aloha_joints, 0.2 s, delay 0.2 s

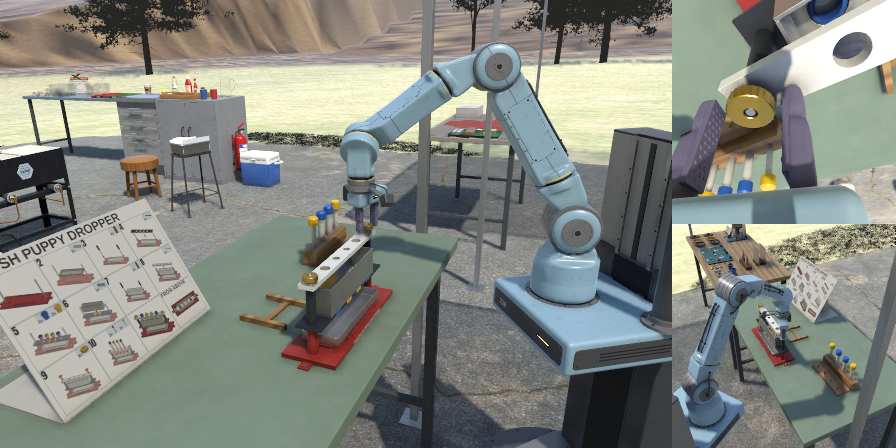R joints 20 25 10 102 -22 63 27, 535 -105 187, 0 0 -100, 79 61 0, 43. Torso joints 514. Camera 799 1012 596, -17 -93 -33, -98 19 -2
[0.353, 0.431, 0.180, 1.776, -0.392, 1.105, 0.480, 0.60, 0.514]

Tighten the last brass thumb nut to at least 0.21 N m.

[0.499, 0.410, 0.380, 1.840, -0.480, 1.083, -0.297, 0.60, 0.515]
